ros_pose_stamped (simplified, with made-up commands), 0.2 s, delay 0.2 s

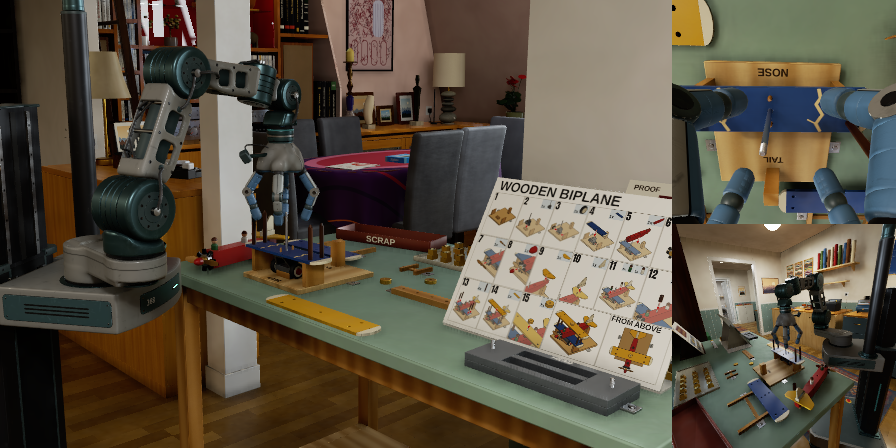R 361 260 154, 0 0 -100, -18 98 0, 87, tips 0 -53 157, 53 0 157, 0 53 157, -53 0 157. Base. Camera 850 -1363 470, -21 96 -20, 98 22 0
pose: {position: {x: 0.3608, y: 0.2605, z: 0.1545}, orientation: {x: 0.093, y: -0.996, z: 0.000, w: 0.001}}
gripper: {position: 0.0868}
thumb: {thumb_x: 0.0000, thumb_y: -0.0529, thumb_z: 0.1574}
index: {index_x: 0.0530, index_y: 0.0000, index_z: 0.1569}
middle: {middle_x: 0.0000, middle_y: 0.0529, middle_z: 0.1574}
ring: {ring_x: -0.0527, ring_y: 0.0000, ring_z: 0.1573}
base: {forward: 0.0000, left: 0.0000, turn_left: 0.000}

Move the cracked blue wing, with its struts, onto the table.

pose: {position: {x: 0.3743, y: 0.2512, z: 0.0901}, orientation: {x: 0.092, y: -0.996, z: 0.001, w: -0.001}}
gripper: {position: 0.0869}
thumb: {thumb_x: 0.0000, thumb_y: -0.0531, thumb_z: 0.1575}
index: {index_x: 0.0534, index_y: 0.0000, index_z: 0.1570}
middle: {middle_x: 0.0000, middle_y: 0.0525, middle_z: 0.1574}
ring: {ring_x: -0.0527, ring_y: 0.0000, ring_z: 0.1574}
base: {forward: -0.0001, left: 0.0000, turn_left: 0.000}
